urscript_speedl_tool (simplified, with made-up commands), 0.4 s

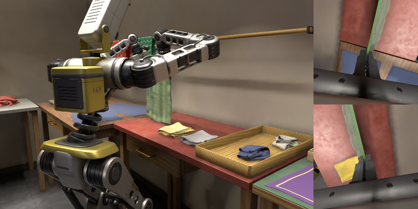R 60 85 1336, 17 93 33, 77 -33 55, 3. L -63 85 1508, 37 93 5, -77 33 -54, 4. Base. Camera 1130, 0 18 98, 100 2 0

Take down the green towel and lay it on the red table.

right: speedl(in_tool([-0.006, -0.083, 0.037, 0.13, 0.01, 0.02]), a=5)
right: rq_move(255)
left: speedl(in_tool([-0.007, 0.084, 0.038, -0.13, -0.01, -0.02]), a=5)
left: rq_move(243)
set_base([0.000, 0.000, 0.000])
